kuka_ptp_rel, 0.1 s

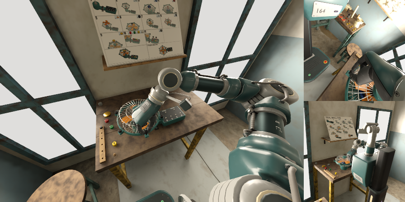R joints 91 64 -81 129 121 -68 -38, 293 -86 140, 0 1 -100, -19 98 0, 2, tips 15 35 124, 16 58 125, 7 45 63, -10 43 56, -22 42 51. Torso joints 562. Base. Head -21 43. Camera 69 -33 498, 71 -26 -66, -36 -93 -2

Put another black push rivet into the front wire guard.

PTP_REL {A1 -0.12, A2 0.01, A3 -0.06, A4 0.04, A5 -0.13, A6 0.10, A7 -0.04}
GRIP(0.0)
